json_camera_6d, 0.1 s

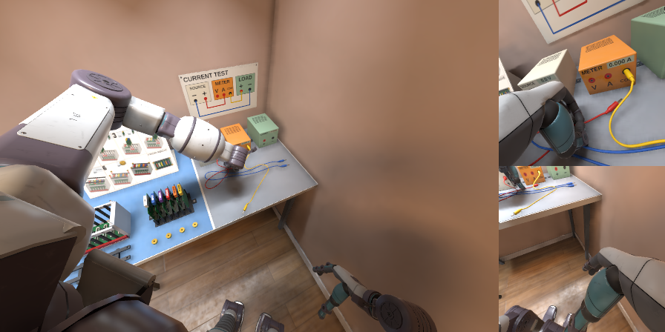R 255 446 599, -54 68 50, 25 -44 86, 119, tips 21 -14 152, 30 130 154, 6 130 154. L -92 13 934, 11 56 82, 69 55 -47, 0, tips 25 -48 133, 28 -64 135, 9 -55 79. Base. Head 19 49. Camera 723, 0 -65 -76
{"right": {"position": [0.255, 0.446, 0.599], "rotation": [-0.805, -0.590, -0.065, 0.253, -0.440, 0.861], "gripper": 0.119, "thumb": [0.021, -0.014, 0.152], "index": [0.030, 0.130, 0.154], "middle": [0.006, 0.130, 0.154]}, "left": {"position": [-0.092, 0.013, 0.934], "rotation": [0.718, -0.615, 0.326, 0.686, 0.551, -0.475], "gripper": 0.000, "thumb": [0.025, -0.048, 0.133], "index": [0.028, -0.064, 0.135], "middle": [0.009, -0.055, 0.079]}, "base": [0.000, 0.000, 0.000], "head": [0.323, 0.860]}

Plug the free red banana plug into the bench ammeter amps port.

{"right": {"position": [0.255, 0.446, 0.599], "rotation": [-0.805, -0.590, -0.065, 0.252, -0.440, 0.862], "gripper": 0.119, "thumb": [0.021, -0.014, 0.152], "index": [0.030, 0.130, 0.154], "middle": [0.006, 0.130, 0.155]}, "left": {"position": [-0.092, 0.031, 0.919], "rotation": [0.718, -0.614, 0.328, 0.687, 0.550, -0.475], "gripper": 0.000, "thumb": [0.027, -0.064, 0.124], "index": [0.032, -0.048, 0.124], "middle": [0.009, -0.056, 0.076]}, "base": [0.000, 0.000, 0.000], "head": [0.323, 0.860]}
